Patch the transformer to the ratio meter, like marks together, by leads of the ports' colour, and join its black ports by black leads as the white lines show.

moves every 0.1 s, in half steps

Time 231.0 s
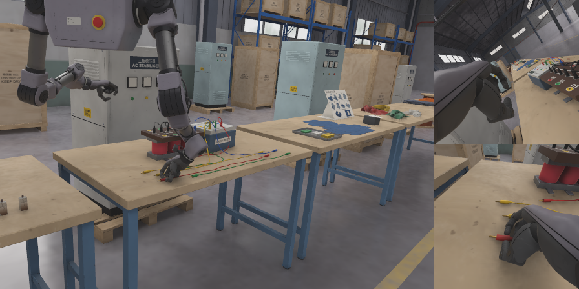C515 R452640602463587468451511587004t516533608i522560609m505544574r489540566l473537559e466544539 L366568707548580537441560446010t515471608i522436609m505456575r489460566l473463559e319553598

Rt499502500i499496500
Rt499502500i499496500
Rt499500500i500501500
Rt500504499i500496498m500500499r500501499l500500499
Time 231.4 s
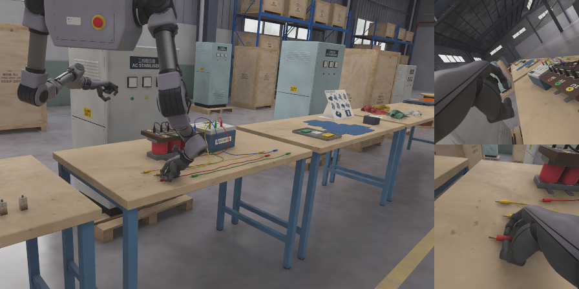C515 R452640602463587468451511587003t516533608i522558609m505544574r489540566l473537559e466544539 L366568707548580537441560446010t515471608i522436609m505456575r489460566l473463559e319553598

Rt501510496i499490495m500500497r500500497l500500498
Rt501514494i499486493l500500497
R500500500i499488493m500500497r500500497
R501496501t502514494i499488493m500500497r500500497l500500498
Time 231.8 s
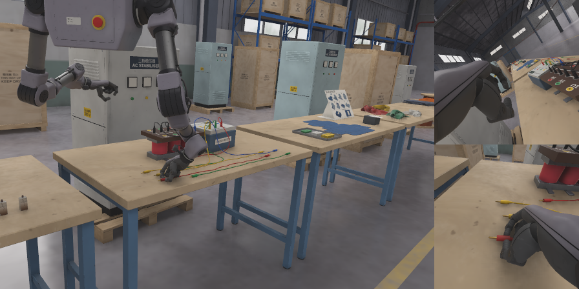C515 R452640602463587468451511587000t515534608i522555609m505544571r489540563l473537557e466544539 L366568707548580537441560446010t515471608i522436609m505456575r489460566l473463559e319553598

R501488501m500500497r500500497l500500498
R500478500t502512494i499490494m500500497r500500497l500500498
R500480500t502507497i499493497m500500497r500500497l500500498
R500490500t502506497i500495497m500500497l500501498
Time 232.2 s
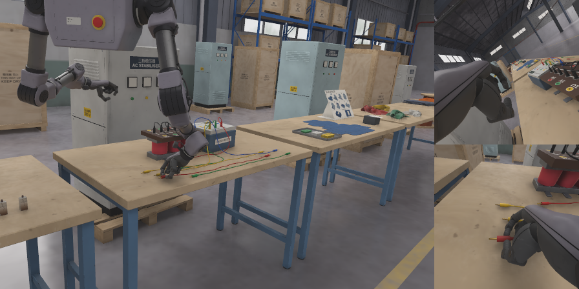C515 R452636602463587468451511587000t514535608i522555609m505544567r489540559l473537554e467543537 L366568707548580537441560446010t515471608i522436609m505456575r489460566l473463559e319553598

Rm500500497r500501497l500501498
Rm500500497l500501498
Rm500501498
R500488500m500501498r500501499l500501499
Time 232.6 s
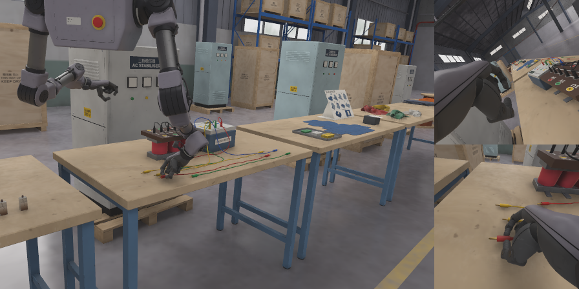C515 R452636602463587468451511587000t514535608i522555609m505544563r488541557l473539552e467543536 L366568707548580537441560446010t515471608i522436609m505456575r489460566l473463559e319553598

R501468501
R503448506
R501430513r500501499l500501499
R501414524506498497500
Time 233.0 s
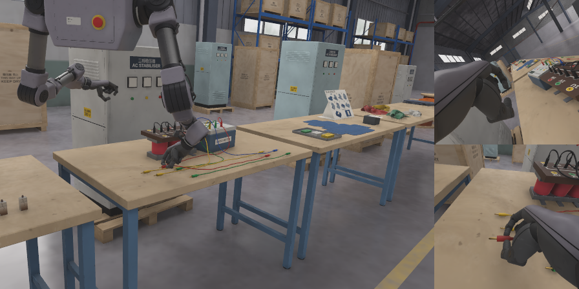C515 R453623604464588468451511587000t514535608i522555609m505545563r488542556l472540551e471539532 L366568707548580537441560446010t515471608i522436609m505456575r489460566l473463559e319553598

R502406534516492493500i499494497r500501500
R505404545526488489500t502508496i499493496
R505404557530486488500t502510495i499491495
R506412564533486488500t503511495i499490494
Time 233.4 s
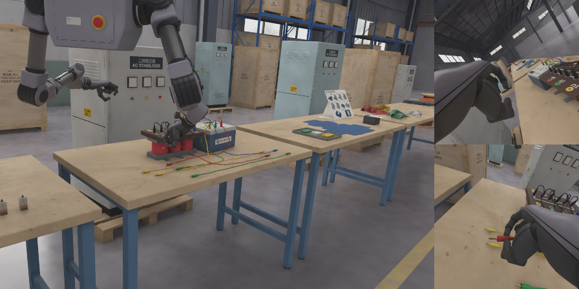C515 R454603615474595483444500583000t514535608i522555609m505545563r488543556l472540551e478533528 L366568707548580537441560446010t515471608i522436609m505456575r489460566l473463559e319553598

R506418572534484486500t503512494i499489493
R507426576536484485500t504513494i499488493
R509434584538484485500
R509442586540484484500
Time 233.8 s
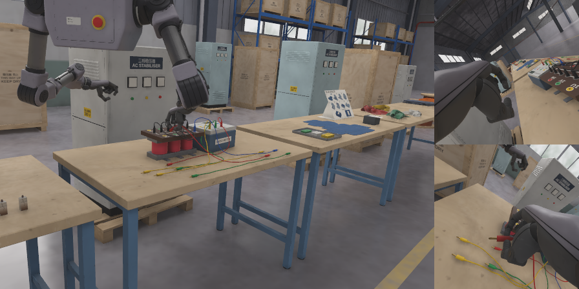C515 R456588633486599507433485573000t514535608i522555609m505545563r488543556l472540551e483534532 L366568707548580537441560446010t515471608i522436609m505456575r489460566l473463559e319553598

R509450586537484484500
R509458589537484484500t503512495i499490494
R510464591538482485500t503510495i499491494
R508470592538482485500t503511495i499490494
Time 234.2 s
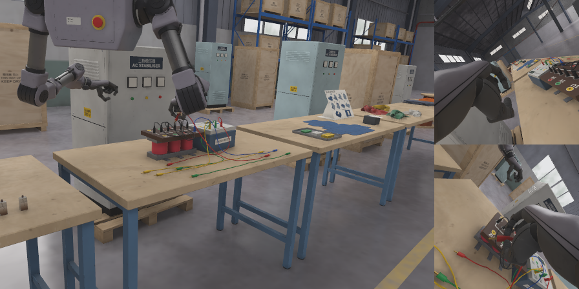C515 R459579653495594533422475558000t514535608i522555609m505545563r488543556l472540551e481541543 L366568707548580537441560446010t515471608i522436609m505456575r489460566l473463559e319553598

R508478592537484484500t503513494i499488493
R508486595537484484500t503511494i499490493
R510492594537484484500t503507496i500493496
R513500594537484484500t503506497i500494497
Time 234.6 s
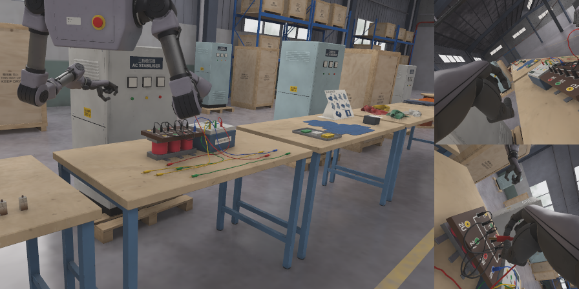C515 R461575675500582558413472540000t514535608i522555609m505545563r488543556l472540551e477548558 L366568707548580537441560446010t515471608i522436609m505456575r489460566l473463559e319553598

R511510595538484485500t503508496i499493496
R510528594534486486500t503510496i500492495
R510546588527488488500t503511495i499490494
R507558568519492490500t503513494i499489493
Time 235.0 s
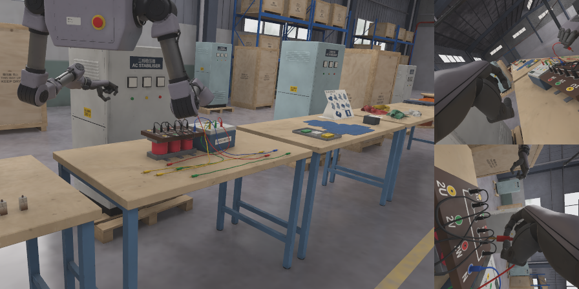C515 R464582696500566575407473525000t515534608i522555609m505545563r488543556l472540551e473552575 L366568707548580537441560446010t515471608i522436609m505456575r489460566l473463559e319553598

R506566544t503514493i499488492
R502564523
R501550510500500500500
R500532503t503512495i499490494
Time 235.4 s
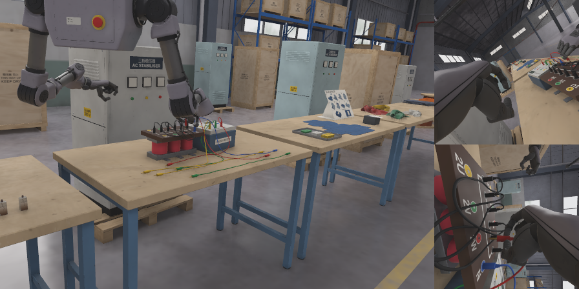C515 R464594701501565576406474523000t514535608i522555609m505545563r488543556l472540551e471552583 L366568707548580537441560446010t515471608i522436609m505456575r489460566l473463559e319553598

R500514500t503507497i499494497
Rt503506497i500495497
hold
hold
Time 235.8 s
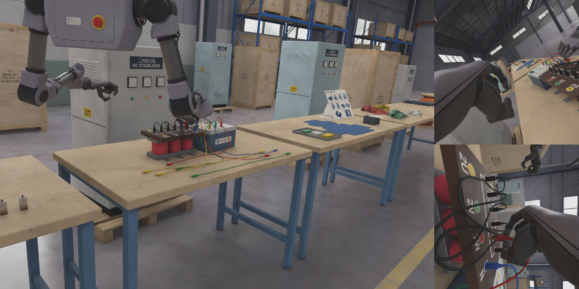C515 R464595701501565576406474523000t515534608i522555609m505545563r488543556l472540551e470552583 L366568707548580537441560446010t515471608i522436609m505456575r489460566l473463559e319553598

hold
R500514497
R500524497
R497520500
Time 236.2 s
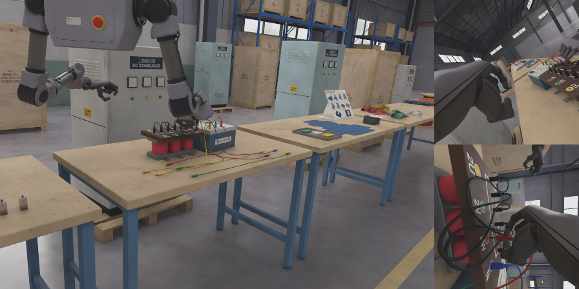C515 R464598700501565576406474523000t515534608i522555609m505545563r488543556l472540551e470552583 L366568707548580537441560446010t515471608i522436609m505456575r489460566l473463559e319553598

R497508503
R499504504
R500504503
R499504504
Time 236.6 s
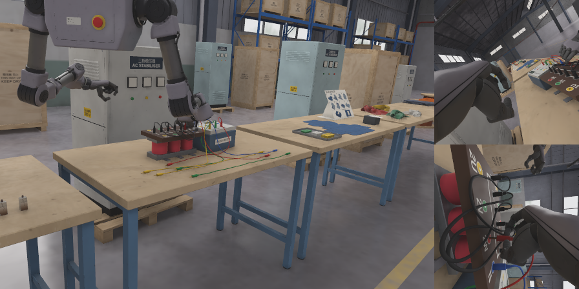C515 R464599701501565576406474523001t515534608i522555609m505545563r488543556l472540551e469552584 L366568707548580537441560446010t515471608i522436609m505456575r489460566l473463559e319553598

hold
R500502500
R500504497
R502504493
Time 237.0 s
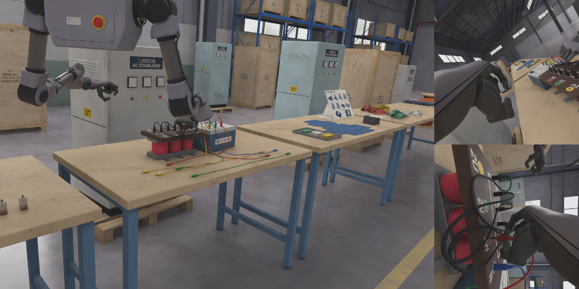C515 R464600701501565576406474523000t515534608i522555609m505545563r488543556l472540551e469552585 L366568707548580537441560446010t515471608i522436609m505456575r489460566l473463559e319553598

R503502489
R502502490t502507497i500493497
Rt502509496i499492496
Rt502510496i499491495
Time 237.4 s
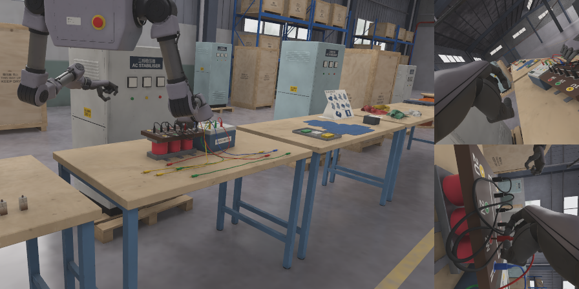C515 R464600700501565576406473523000t514535608i522555609m505545563r488543556l472540551e470552583 L366568707548580537441560446010t515471608i522436609m505456575r489460566l473463559e319553598

Rt503512495i499489494
Rt504515493i499487492
R501500496497500500500t504518491i499484490
R502500493496500501500t504518490i499483489
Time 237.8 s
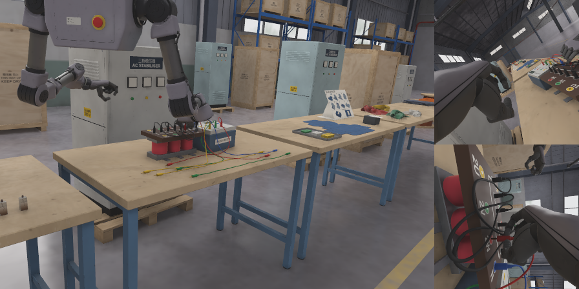C515 R464600699501566575407474524000t514536608i522555609m505545563r488543556l472540551e470552583 L366568707548580537441560446010t515471608i522436609m505456575r489460566l473463559e319553598

R502500490493500501500
R503502492490502501500t505516491i499484490
R501504496486502503500t505518490i498482488
R500508497483500505500
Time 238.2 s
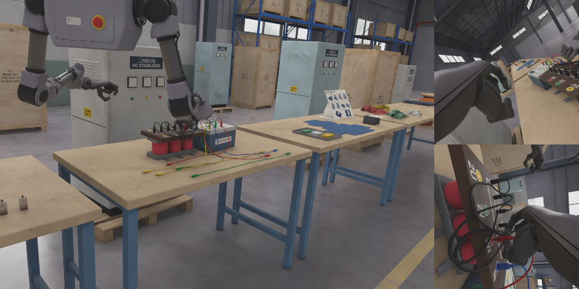C515 R464600698500571570407473527000t512536608i522555610m505545563r488543556l472540551e469552583 L366568708548580537441560446010t515471608i522436609m505456575r489460566l473463559e319553598

R501510499476500507500
R503510497470502507500
R501508499467502507500
R500508497466502508500
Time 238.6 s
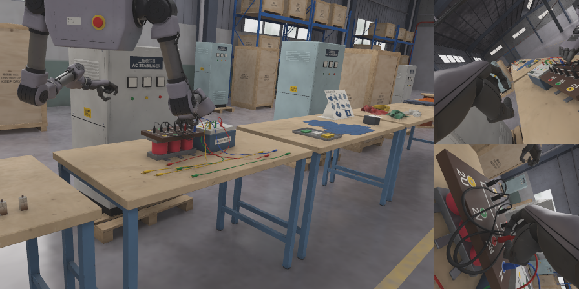C515 R464601698496584554409474533000t510537608i522555610m505545563r488543556l472540551e469552589 L366568708548580537441560446010t515471608i522436609m505456575r489460566l473463559e319553598

R500510494463502508500
R500510492466502508500
R500514489477502505500
R500520486
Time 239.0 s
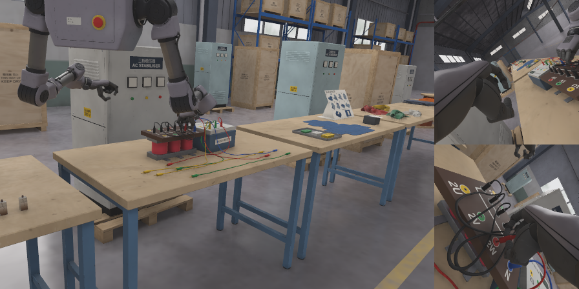C515 R464602698493592539411476539000t509537608i522556611m505545562r488543556l472540551e469551596 L366568708548579537441561446010t515471608i522436609m505456575r489460566l473463559e319553598

R499526484
R499528487496500501500
R499534484
R500534483
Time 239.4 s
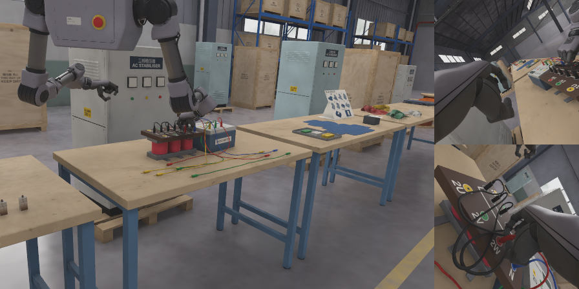C515 R464604697492592539411476539000t509537607i522556611m505546561r488543556l472540551e469551596 L366568708548579537441561446010t515471608i522436609m505456575r489460566l473463559e319553598

R499534482
hold
hold
R499526482
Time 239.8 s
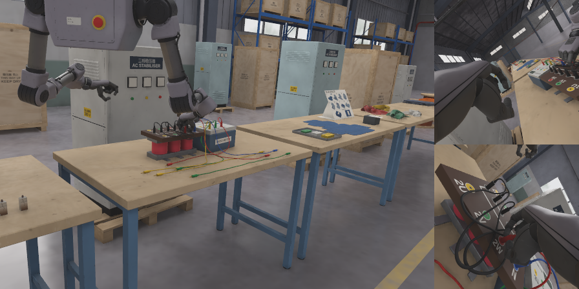C515 R464605697492592539411476539000t509537607i522556611m505546561r488543556l472540551e469551595 L366568708548579537441561446010t515471608i522436609m505456575r489460566l473463559e319553598

R499528479
R499530476
R499532476
R499532476
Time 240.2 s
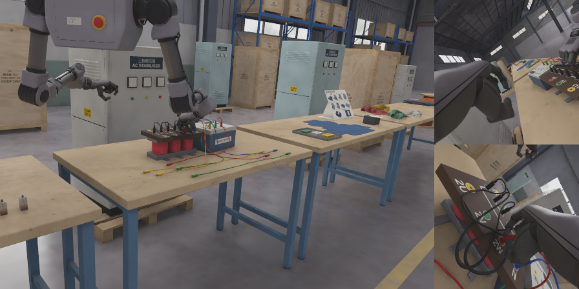C515 R464605697492591540411476539000t509537607i522556611m505546561r488543556l472540551e469551595 L366568708548579537441561446010t515471608i522436609m505456575r489460566l473463559e319553598

hold
hold
R499516487t509515492i499483488m500500502r500500501l500500501
R497504497t508506496i500492493m500498507r500498504l500499504
R497500500t506496500i501504497m500497510r500498508l501498507
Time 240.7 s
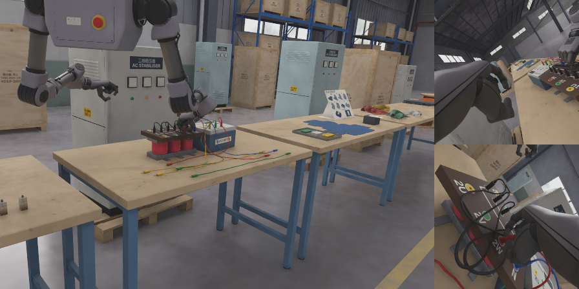C515 R464605697492592538411477539000t510536608i522556611m505544563r488542558l472539553e469551596 L366568707548580537441560446010t515471608i522436609m505456575r489460566l473463559e319553598

R499498496t505492501i501508498m500499508r500500507l500499506
R500486489500500500500t504492501i501508499m500500508r500499507l500499505
R502468484503502500500i501507501m500500506r500499506
R503444477t501498500i500502501m500501509
